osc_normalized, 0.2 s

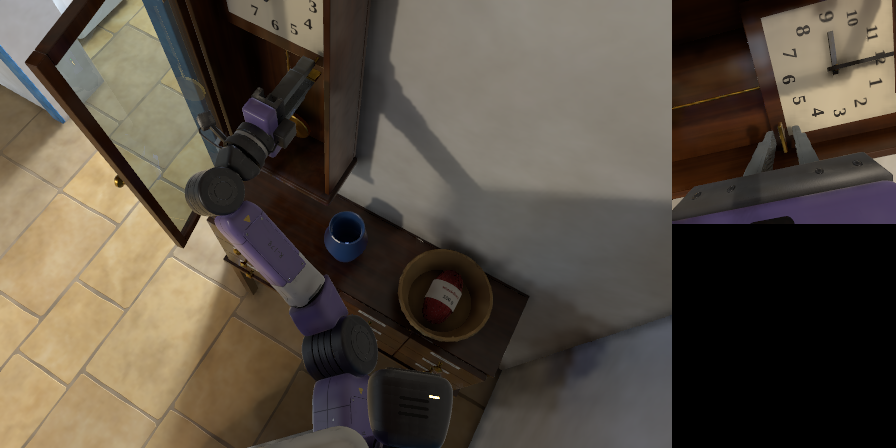R 452 798 1514, 71 70 0, 0 0 100, 30. Camera 352 252 2191, 11 36 -92, 97 -25 2

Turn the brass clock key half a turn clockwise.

[0.004, -0.001, 0.003, 0.000, 0.000, 0.000, 1.00]
